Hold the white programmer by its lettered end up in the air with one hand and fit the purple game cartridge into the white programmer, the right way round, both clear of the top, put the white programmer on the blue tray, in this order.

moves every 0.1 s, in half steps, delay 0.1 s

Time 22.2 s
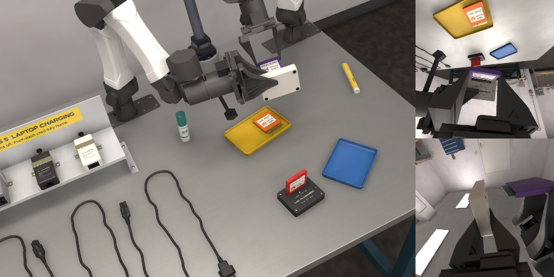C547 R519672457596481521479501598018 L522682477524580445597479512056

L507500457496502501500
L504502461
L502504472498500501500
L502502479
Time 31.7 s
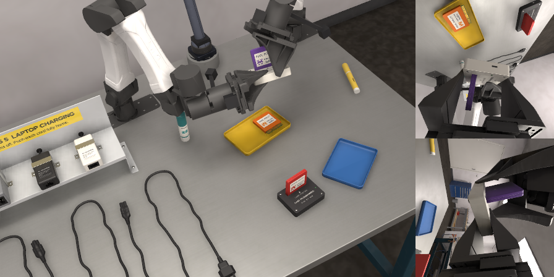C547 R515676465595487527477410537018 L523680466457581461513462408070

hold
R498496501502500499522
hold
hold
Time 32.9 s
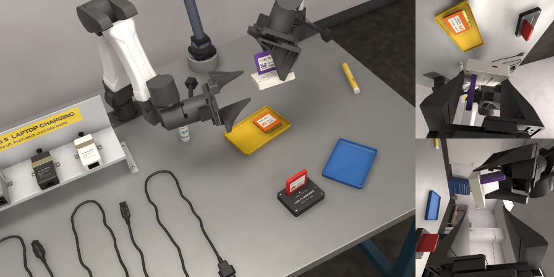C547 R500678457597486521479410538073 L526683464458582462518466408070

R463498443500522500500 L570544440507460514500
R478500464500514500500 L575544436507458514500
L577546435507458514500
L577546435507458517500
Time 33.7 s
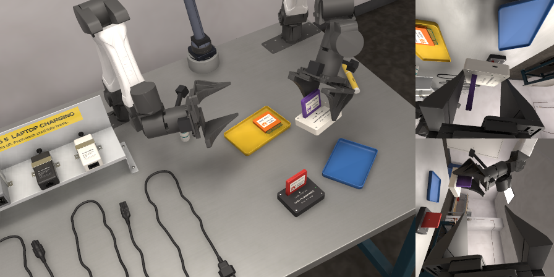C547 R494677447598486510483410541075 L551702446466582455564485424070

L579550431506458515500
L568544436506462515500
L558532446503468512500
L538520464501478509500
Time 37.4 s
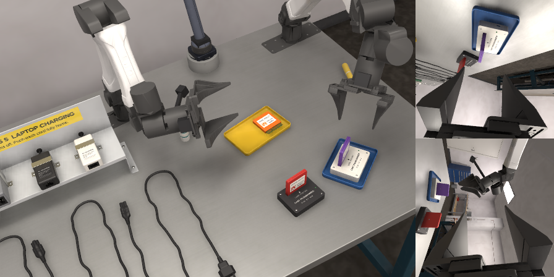C547 R494677447598486510483410541075 L567700437471583452585499447075

hold
hold
hold
hold
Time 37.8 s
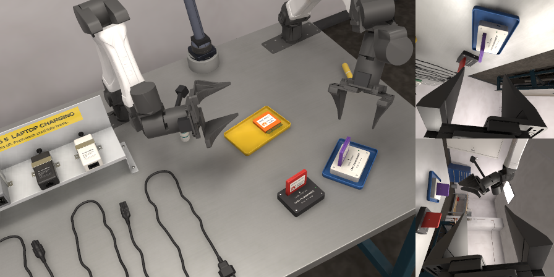C547 R494677447598486510483410541075 L567700437471582452585499447075

hold
hold
hold
hold
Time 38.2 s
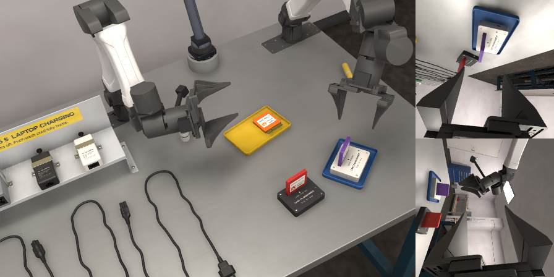C547 R494677447598486510483410541075 L567700437471582452585499447075

done
